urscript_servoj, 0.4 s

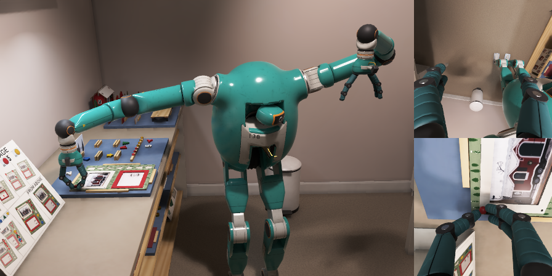R joints -5 80 27 52 -99 88 51, 231 -788 43, 0 0 -100, 7 100 0, 9, tips 0 -12 145, 12 12 145, -12 17 146. L joints -54 107 109 123 -55 109 -40, 268 348 335, 0 0 -100, 0 -100 0, 126, tips 0 75 145, 12 -74 147, -12 -74 147. Torso joints 443. Base. Camera 1666 -434 745, -93 11 -35, 13 99 -3
servoj([-0.0956, 1.4018, 0.4689, 0.9131, -1.7237, 1.5325, 0.8923]) # right
rq_move(236) # right
set_thumb([0.000, -0.012, 0.145]) # right
set_index([0.012, 0.012, 0.145]) # right
set_middle([-0.012, 0.017, 0.146]) # right
servoj([-0.9398, 1.8617, 1.8945, 2.1511, -0.9546, 1.9019, -0.7067]) # left
rq_move(0) # left
set_thumb([0.000, 0.075, 0.145]) # left
set_index([0.012, -0.074, 0.147]) # left
set_middle([-0.012, -0.074, 0.147]) # left
set_torso([0.443])
set_base([0.000, 0.000, 0.0000])

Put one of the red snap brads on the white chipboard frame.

rq_move(231) # right
set_thumb([0.000, -0.014, 0.145]) # right
set_index([0.012, 0.014, 0.145]) # right
set_middle([-0.012, 0.019, 0.146]) # right
set_base([0.000, 0.000, -0.0002])
